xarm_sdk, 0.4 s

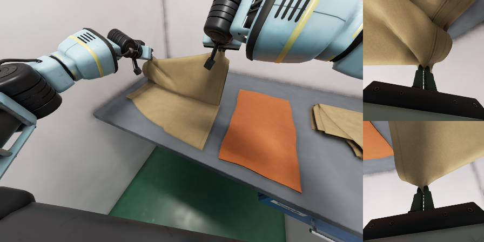R 741 -70 1076, 83 -18 -52, 20 98 -2, 4. L 855 270 982, 84 -11 -53, 14 99 0, 4. Base. Head 8 48. Camera 216 11 1231, 66 9 -74, 14 -99 0
right.set_servo_cartesian([740.6, -69.5, 1076.3, -178.2, 58.5, 169.9])
right.set_gripper_position(32)
left.set_servo_cartesian([854.9, 270.2, 982.2, 179.6, 58.0, 171.9])
left.set_gripper_position(34)
base.move(0.0, 0.0, 0.0)
head.move(8.1, 48.0)

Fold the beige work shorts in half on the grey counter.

right.set_servo_cartesian([764.8, -77.2, 1099.6, -178.1, 58.5, 170.4])
right.set_gripper_position(0)
left.set_servo_cartesian([866.5, 267.0, 992.9, 179.2, 57.8, 172.2])
left.set_gripper_position(0)
